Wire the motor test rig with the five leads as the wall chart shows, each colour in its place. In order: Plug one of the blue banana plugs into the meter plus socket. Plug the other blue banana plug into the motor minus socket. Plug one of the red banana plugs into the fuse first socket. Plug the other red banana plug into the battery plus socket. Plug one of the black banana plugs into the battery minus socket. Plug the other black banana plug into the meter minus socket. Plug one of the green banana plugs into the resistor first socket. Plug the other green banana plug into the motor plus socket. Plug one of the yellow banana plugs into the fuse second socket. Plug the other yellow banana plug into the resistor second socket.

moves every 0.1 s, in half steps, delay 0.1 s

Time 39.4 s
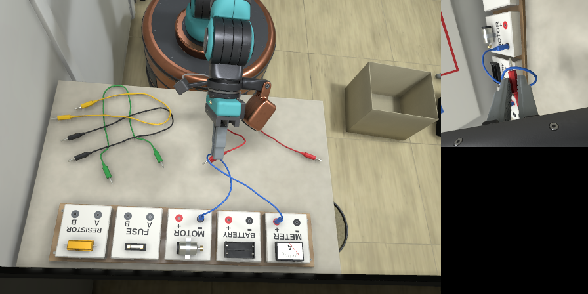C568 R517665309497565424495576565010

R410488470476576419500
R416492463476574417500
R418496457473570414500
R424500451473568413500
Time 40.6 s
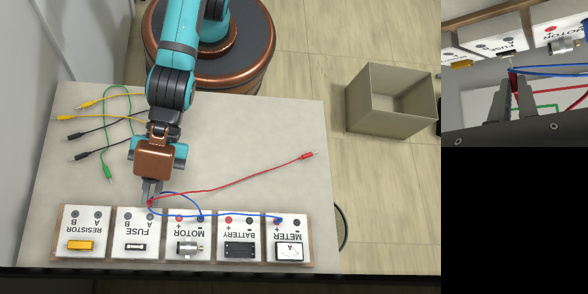C568 R484670284485547413599502484010

R499514492
hold
hold
hold
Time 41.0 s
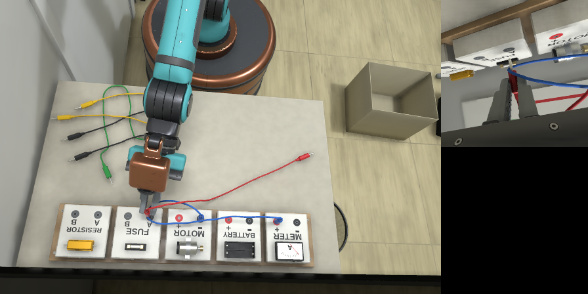C568 R483674281485548413598500483010

hold
hold
hold
R500504502
R502512502
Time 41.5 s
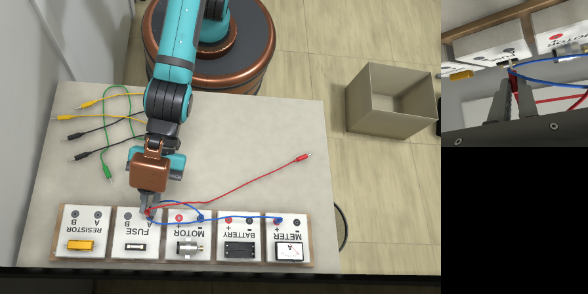C568 R483675281485548414598500483010

R502518502
R500518502
R500520502
R500520502
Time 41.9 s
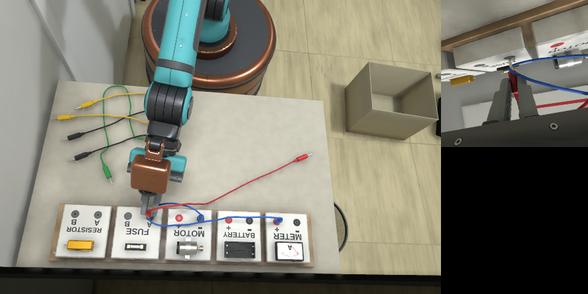C568 R484678281485548414598500483010

R500522500502500500500
R500524500
R500524500504500499500
R500522500
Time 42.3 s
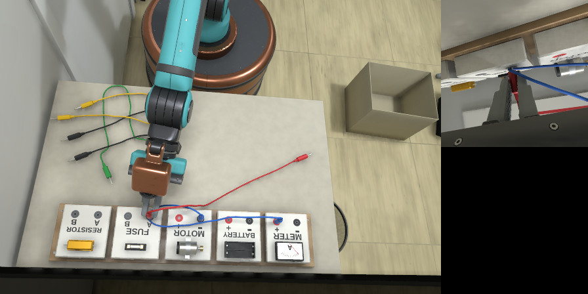C568 R484681281485548414598500483010

R500520500
hold
hold
hold
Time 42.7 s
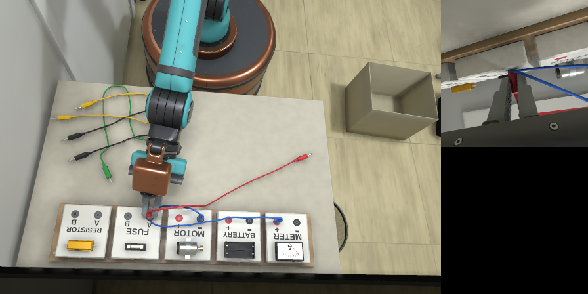C568 R484681281485547413598500483010

R498520498506500499500
R498522498
hold
R498524500
R500524500508500499500
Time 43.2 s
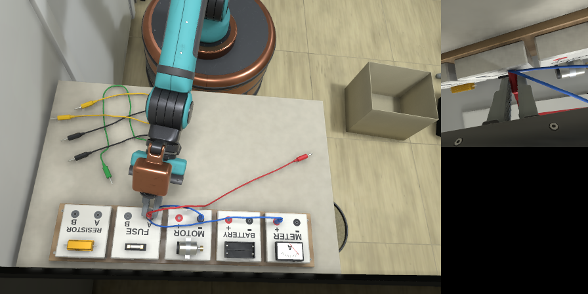C568 R484682281485547413598500483010

hold
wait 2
R498510502504500499500
R498498502502500500500
R498496502
